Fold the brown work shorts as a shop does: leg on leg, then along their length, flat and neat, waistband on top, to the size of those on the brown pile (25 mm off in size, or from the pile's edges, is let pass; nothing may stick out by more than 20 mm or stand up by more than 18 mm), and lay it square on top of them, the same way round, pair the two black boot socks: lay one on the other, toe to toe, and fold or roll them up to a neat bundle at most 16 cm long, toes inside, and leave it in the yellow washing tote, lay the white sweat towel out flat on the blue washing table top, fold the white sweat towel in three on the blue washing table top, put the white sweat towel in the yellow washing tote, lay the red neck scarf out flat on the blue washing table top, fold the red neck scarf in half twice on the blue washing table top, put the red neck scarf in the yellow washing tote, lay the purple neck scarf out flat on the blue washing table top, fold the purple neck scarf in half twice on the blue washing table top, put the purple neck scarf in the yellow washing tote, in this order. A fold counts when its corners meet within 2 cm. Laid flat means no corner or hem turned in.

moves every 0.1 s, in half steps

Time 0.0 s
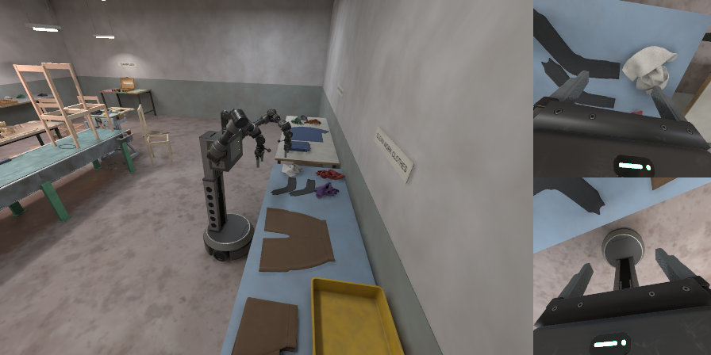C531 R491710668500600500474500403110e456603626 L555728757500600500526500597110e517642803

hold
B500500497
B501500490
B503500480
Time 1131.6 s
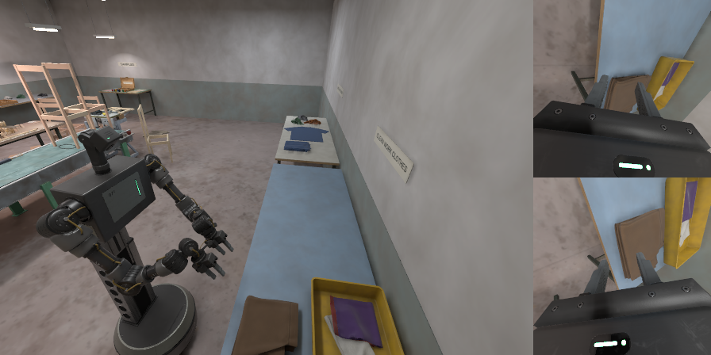C531 R449736419558581492580442488049e355727406 L455736456558581491580441488048e389723522

hold
hold
hold
hold
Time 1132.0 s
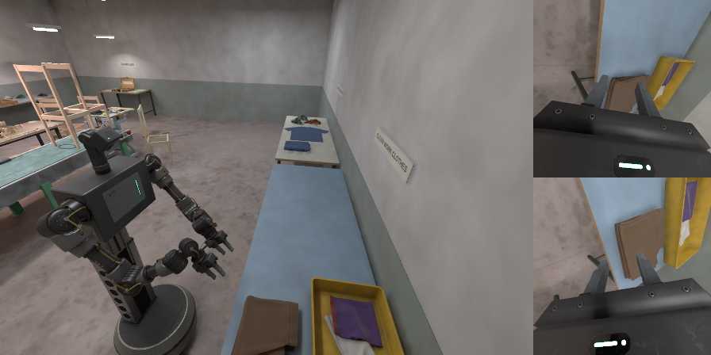C531 R449736419558581492580442488049e355727406 L455736456558581491580441488048e389723522

hold
hold
hold
hold
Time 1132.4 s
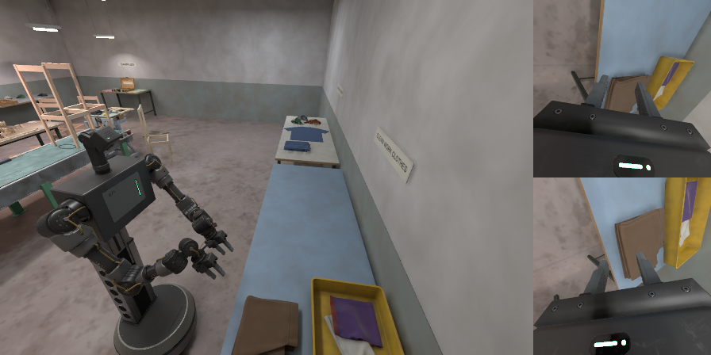C531 R449736419558581492580442488049e355727406 L455736456558581491580441488048e389723522

hold
hold
hold
hold
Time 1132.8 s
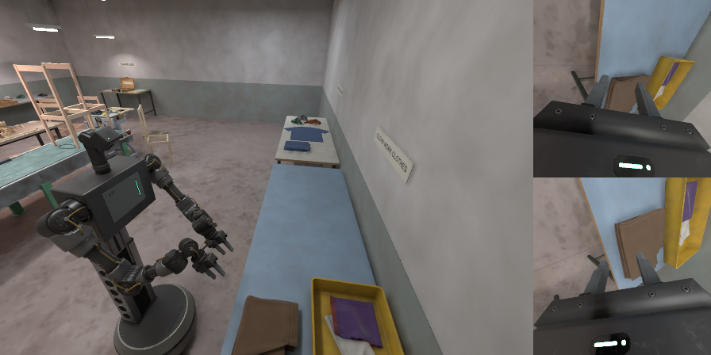C531 R449736419558581492580442488049e355727406 L455736456558581491580441488048e389723522

done
